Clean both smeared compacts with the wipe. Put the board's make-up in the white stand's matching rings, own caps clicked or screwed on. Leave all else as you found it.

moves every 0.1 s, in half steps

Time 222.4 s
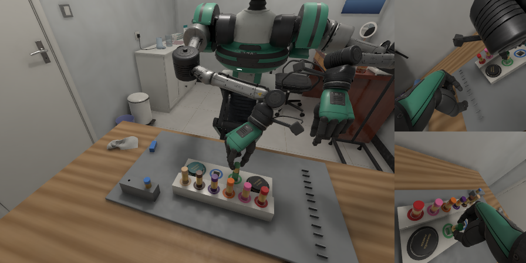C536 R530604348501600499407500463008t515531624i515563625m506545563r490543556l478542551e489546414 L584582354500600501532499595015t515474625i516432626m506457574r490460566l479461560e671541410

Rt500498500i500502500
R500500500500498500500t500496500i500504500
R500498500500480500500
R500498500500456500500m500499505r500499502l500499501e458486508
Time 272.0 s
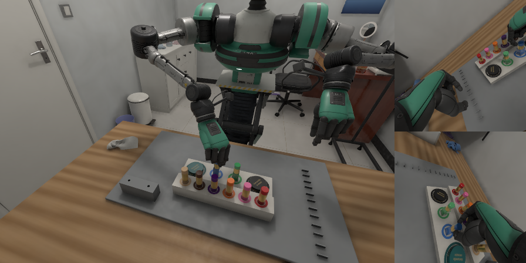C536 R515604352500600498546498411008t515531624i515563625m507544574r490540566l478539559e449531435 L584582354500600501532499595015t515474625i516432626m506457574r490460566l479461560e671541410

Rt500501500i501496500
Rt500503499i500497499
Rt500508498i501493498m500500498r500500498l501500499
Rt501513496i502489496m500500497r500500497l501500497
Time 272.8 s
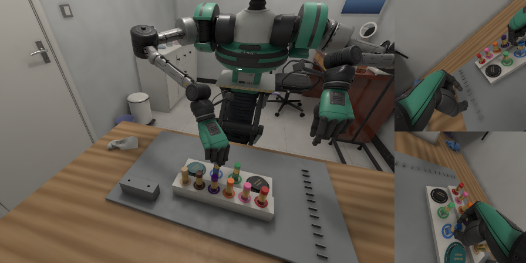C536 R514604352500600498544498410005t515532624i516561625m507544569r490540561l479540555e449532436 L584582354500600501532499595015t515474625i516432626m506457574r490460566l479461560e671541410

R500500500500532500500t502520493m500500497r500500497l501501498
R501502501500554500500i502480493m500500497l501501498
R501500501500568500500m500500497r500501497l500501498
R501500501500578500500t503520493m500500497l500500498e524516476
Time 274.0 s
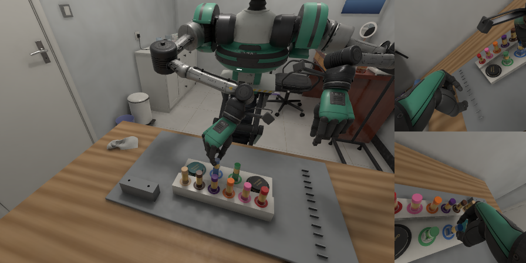C536 R515604352500600497416498446004t506533623i516559625m507545563r490542556l478541551e469542421 L584582354500600501532499595015t515474625i516432626m506457574r490460566l479461560e671541410

R500500503503552500500
R498500504503530500500t518521493i503484493
hold
R500500503500504500500
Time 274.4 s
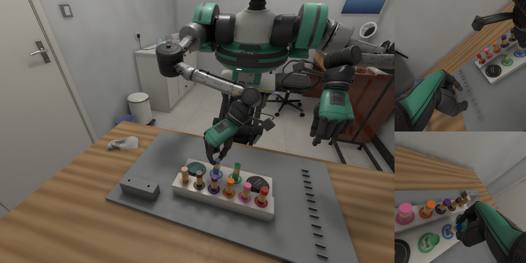C536 R514604353500600498407499462004t508533623i517559624m507545563r490543556l478542551e474543418 L584582354500600501532499595015t515474625i516432626m506457574r490460566l479461560e671541410

Rt517521493
hold
R501500499500500500500t510512497i501491497
Rt501501500i500499500
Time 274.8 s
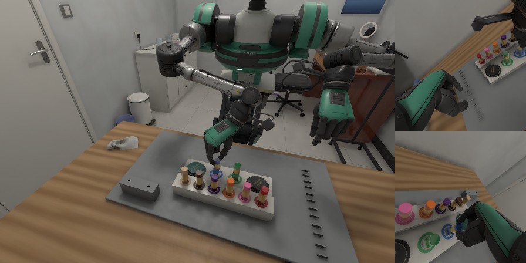C536 R514604353500600498407499463004t509533623i517560625m507545563r490543556l478542551e474543418 L584582354500600501532499595015t515474625i516432626m506457574r490460566l479461560e671541410

R501498499t500499500i500501500
Rt500498500
Rt501498500i500501500
Rt501497500i500502500
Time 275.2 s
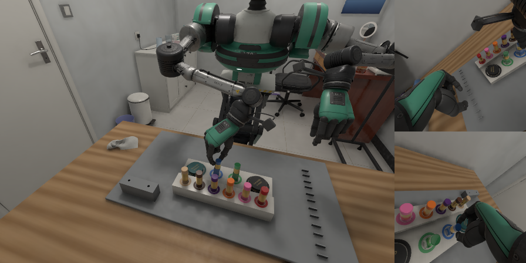C536 R515604352500600498407499463007t508530623i517561625m507545563r490543556l478542551e475543418 L584582354500600501532499595015t515474625i516432626m506457574r490460566l479461560e671541410

Rt503493500i499507500m500499504r500499502l500499502
Rt505494500m500500506r500498506l500498505
Rt505496501m500500506r500499505l500499504
Rt504499501i499502501m499500506r500499503
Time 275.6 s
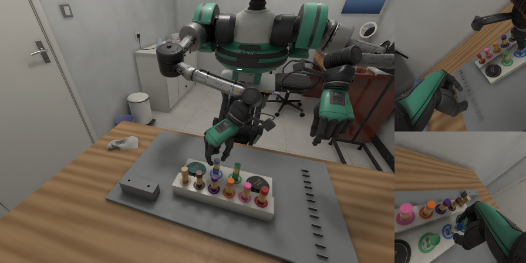C536 R515604352500600498407499463017t513524624i516568625m507544569r490541561l478540555e475543418 L584582354500600501532499595015t515474625i516432626m506457574r490460566l479461560e671541410

Ri499501501m499499505r500500502l501500502
R499488501500498500500i499501500m500500502r500500502
R499470501500496500500t501502500i499498500m500500503r500499505l501499504
R485454495500488500500t501508500i500493500m500500502
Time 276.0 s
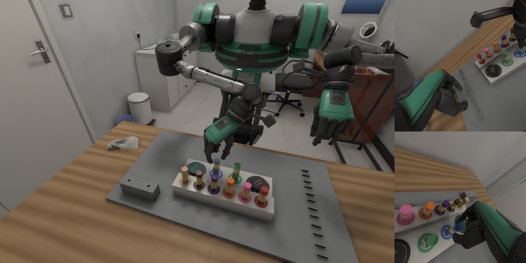C536 R514600352500600498408499461016t515525624i515568626m506544573r490540565l479539558e474542418 L584582354500600501532499595015t515474625i516432626m506457574r490460566l479461560e671541410

R467446484501480499500t501512500i501488500
R439456474501472499500t501506499i501495499m500500499r500501500e448464523
R420474464501468499500t500500499i500498500m499500500r500501500e443468529
R412492461501470499500t500503500i500497500m500500501
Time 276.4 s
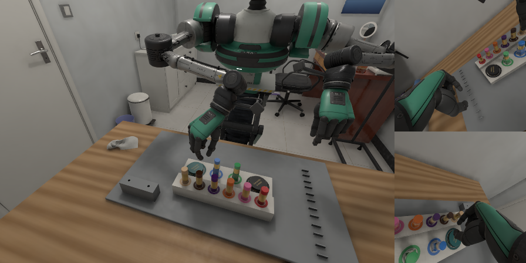C536 R502593347500600499417500444005t515533624i516561625m506544574r490541566l479539559e465536422 L584582354500600501532499595015t515474625i516432626m506457574r490460566l479461560e671541410

R417504464501474499500t500505499i500494499m500499500
R434508471500480500500t500498501i500499500m501500500
R453508478500486500500t499501500i500499500r500499500
R475504487500492500500t500504499i501496499
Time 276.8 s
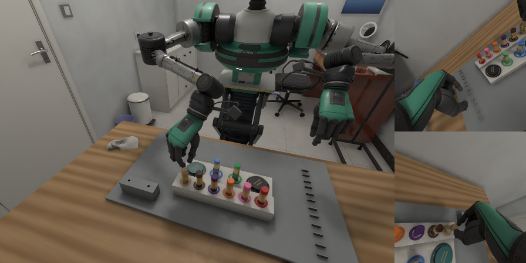C536 R490594341501600500425501434001t515534624i516557625m507543574r490540566l479539560e458535427 L584582354500600501532499595015t515474625i516432626m506457574r490460566l479461560e671541410

R490500495t499500500i500500501
Rt500502499i500498499m499500500
Rt501508498i501492497m499500498r500501498l500500498
Rt500501501i500501500m499500500r500501500l501500500
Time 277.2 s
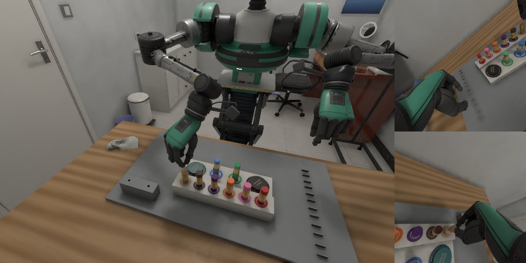C536 R489594341501600500425501433000t515540623i517552624m506543573r490540565l479539559e458536427 L584582354500600501532499595015t515474625i516432626m506457574r490460566l479461560e671541410

Rl500500501
Rm500500501r500500501l500500501
hold
hold
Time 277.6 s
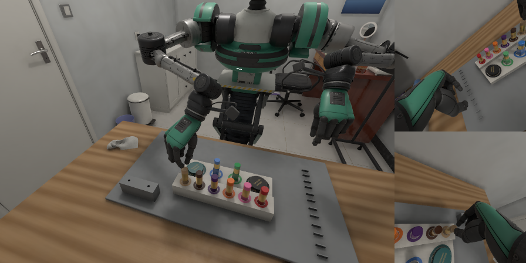C536 R489594341501600500425501433000t515537625i516556625m506544574r490541566l479539560e458536427 L584582354500600501532499595015t515474625i516432626m506457574r490460566l479461560e671541410

R500508500
R500516500
R500522500
R500522500
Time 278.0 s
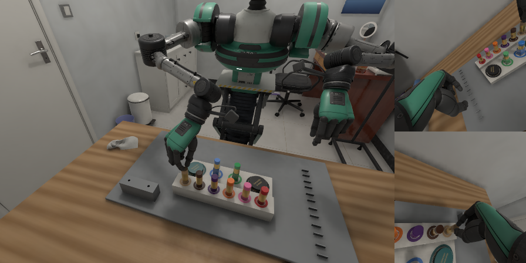C536 R489598341501600500425501433000t515537625i516556625m506544574r490541566l479539560e458537427 L584582354500600501532499595015t515474625i516432626m506457574r490460566l479461560e671541410

R500522500499498501500
R501524501
R501532501
R500538503
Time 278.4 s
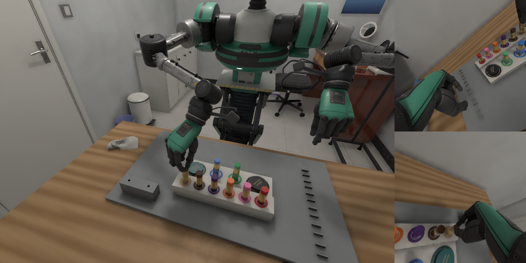C536 R489598340500600498426499433000t515537625i516556625m506544574r490541566l479539560e458538427 L584581355500600501532499595015t515474625i516432626m506457574r490460566l479461560e671541410

R498538504e503508497
R498538504t501499500
Ri499502501
hold
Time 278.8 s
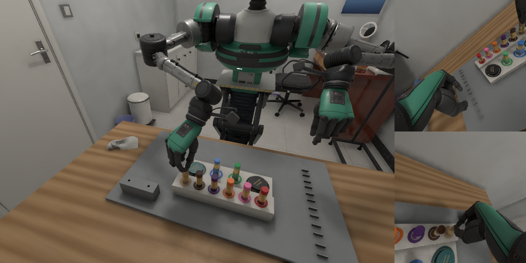C536 R489598340500600497426498433000t514537624i516556625m506544574r490541566l479539560e458537427 L584581355500600501532499595015t515474625i516432626m506457574r490460566l479461560e671541410

hold
R498520504t501493500i498509501
R498502504t501486499i498517500
R497480505504498499500t501478499i498526500
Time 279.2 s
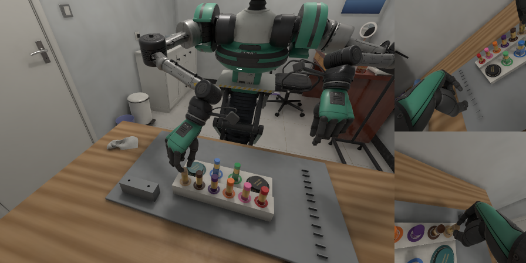C536 R489598341500600499426499433011t515528624i515564625m506544574r490541566l479539560e458537427 L584582354500600501532499595015t515474625i516432626m506457574r490460566l479461560e671541410

R495458510501492499500t501482500i499528499
R484442533500484500500t500491500i500512499
R471442558500476500500t499499501i500499500e437466559
R457456581500472500500i500493501
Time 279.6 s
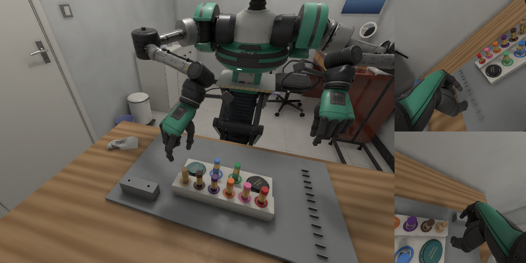C536 R485588349500600499435499424031t515516624i515581625m506544574r490541566l479539560e451533434 L584582354500600501532499595015t515474625i516432626m506457574r490460566l479461560e671541410

R451472592501472499500
R448482598501472499500
R449484599501474499500
R450486601501474499500
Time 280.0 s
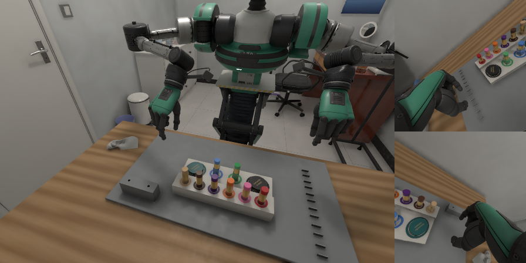C536 R475584368500600499450499413029t515517625i515577625m506543574r490541566l479539560e437530455 L584582354500600501532499595015t515474625i516432626m506457574r490460566l479461560e671541410

R450486601503474500500
R451486595503474500500
R456488585501478499500
R467490565500484500500
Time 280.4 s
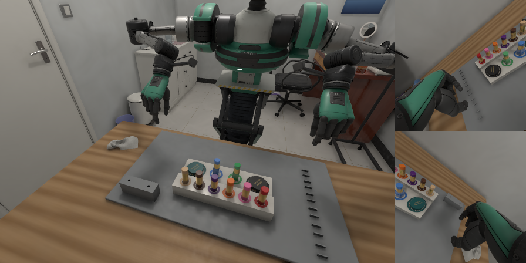C536 R466581386500600499465500406029t515517625i515577625m506543574r490541566l479539560e431528481 L584582354500600501532499595015t515474625i516432626m506457574r490460566l479461560e671541410

R478494544500488500500
R489498521
hold
hold
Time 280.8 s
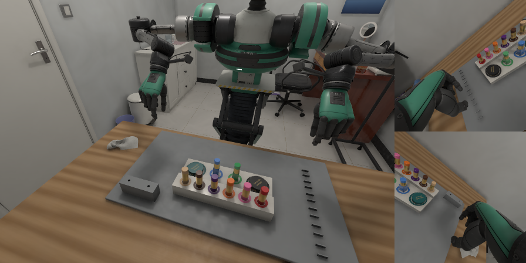C536 R464581390500600499469499405029t515517625i515577625m506543574r490541566l479539560e432527490 L584582354500600501532499595015t515474625i516432626m506457574r490460566l479461560e671541410

R500500500
hold
hold
hold
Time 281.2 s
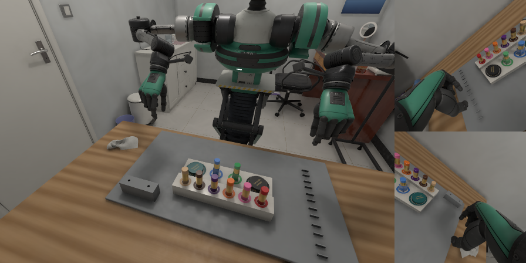C536 R464581390500600500469500405029t515517625i515577625m506543574r490541566l479539560e432527490 L584582354500600501532499595015t515474625i516432626m506457574r490460566l479461560e671541410

hold
hold
hold
hold
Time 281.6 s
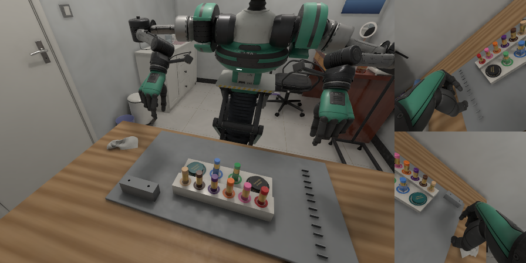C536 R464581390500600500469500405029t515517625i515577625m506543574r490541566l479539560e432527490 L584582354500600501532499595015t515474625i516432626m506457574r490460566l479461560e671541410

hold
hold
hold
hold
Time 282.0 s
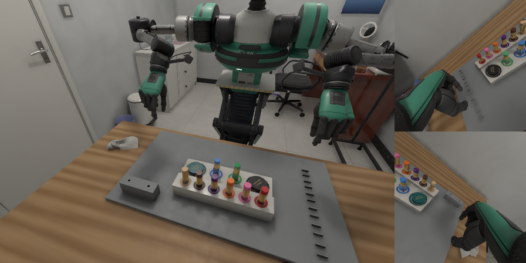C536 R464581390500600500469500405029t515517625i515577625m506543574r490541566l479539560e432527490 L584582354500600501532499595015t515474625i516432626m506457574r490460566l479461560e671541410

hold
hold
hold
hold
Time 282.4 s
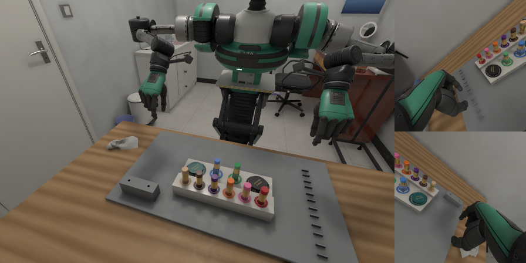C536 R464581390500600500469500405029t515517625i515577625m506543574r490541566l479539560e432527490 L584582354500600501532499595015t515474625i516432626m506457574r490460566l479461560e671541410

done
